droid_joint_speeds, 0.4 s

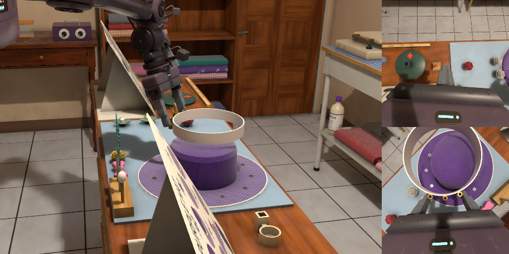R joints 90 15 -105 83 -77 -20 6, 558 -80 132, 34 -17 -93, -46 -89 0, 77. L joints 96 65 -107 110 -58 -23 -45, 547 292 182, 50 5 -87, 9 -100 0, 0. Torso joints 774. Base. Camera 587 -1229 546, 1 93 -36, 100 0 2

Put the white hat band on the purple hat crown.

[0.10, -0.03, -0.20, -0.04, 0.00, 0.16, 0.44, 0.38, -0.01, 0.00, -0.01, 0.00, 0.02, -0.01, -0.01, 0.99, 0.005, 0.000, 0.000, 0.000]
